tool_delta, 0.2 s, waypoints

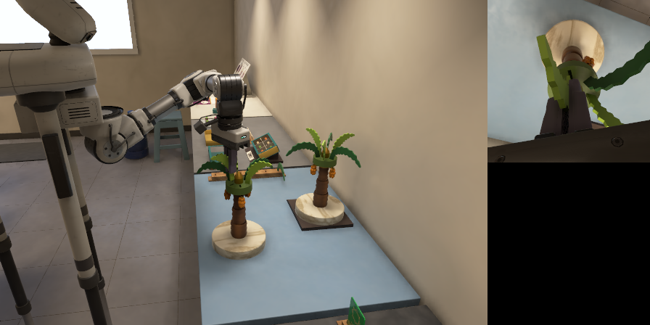R -34 405 854, 1 100 -1, -65 1 76, 3. Base. Camera 674, 0 41 91, 100 0 0

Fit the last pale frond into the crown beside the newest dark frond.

R499501504500500500497 B500500500
